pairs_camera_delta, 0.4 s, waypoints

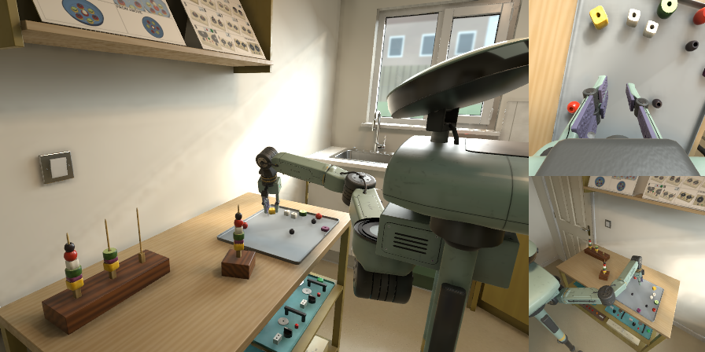R 31 133 1330, 8 82 57, 96 9 -27, 30. Base. Camera 574, 1 -96 -27

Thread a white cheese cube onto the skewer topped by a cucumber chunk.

position x=+105 y=-7 z=+103 rotation rx=+2.5 ry=+17.4 rz=+3.5 | base forward=+0 left=+0 turn_left=+0.0
